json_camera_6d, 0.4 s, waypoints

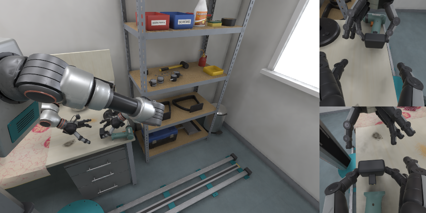R -366 166 973, -77 62 16, -29 -57 77, 55, tips 0 -39 144, 23 78 145, 0 34 146, -23 78 145. L -455 173 944, 65 45 60, 30 58 -76, 120, tips 0 70 145, 23 -103 129, 0 -68 147, -23 -102 130. Base. Camera 798, 3 -80 -60
{"right": {"position": [-0.366, 0.166, 0.973], "rotation": [-0.564, -0.543, -0.622, -0.294, -0.571, 0.766], "gripper": 0.055, "thumb": [0.000, -0.039, 0.144], "index": [0.023, 0.078, 0.145], "middle": [0.000, 0.034, 0.146], "ring": [-0.023, 0.078, 0.145]}, "left": {"position": [-0.455, 0.173, 0.944], "rotation": [0.694, -0.679, -0.241, 0.300, 0.576, -0.760], "gripper": 0.120, "thumb": [0.000, 0.070, 0.145], "index": [0.023, -0.103, 0.129], "middle": [0.000, -0.068, 0.147], "ring": [-0.023, -0.102, 0.130]}, "base": [0.000, 0.000, 0.000]}

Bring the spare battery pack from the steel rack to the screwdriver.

{"right": {"position": [-0.367, 0.194, 0.994], "rotation": [-0.563, -0.547, -0.620, -0.283, -0.577, 0.766], "gripper": 0.040, "thumb": [0.000, -0.007, 0.135], "index": [0.023, 0.078, 0.144], "middle": [0.000, -0.013, 0.126], "ring": [-0.023, 0.078, 0.144]}, "left": {"position": [-0.455, 0.173, 0.944], "rotation": [0.694, -0.679, -0.241, 0.300, 0.576, -0.760], "gripper": 0.120, "thumb": [0.000, 0.070, 0.145], "index": [0.023, -0.103, 0.129], "middle": [0.000, -0.068, 0.147], "ring": [-0.023, -0.103, 0.129]}, "base": [0.000, 0.000, 0.000]}
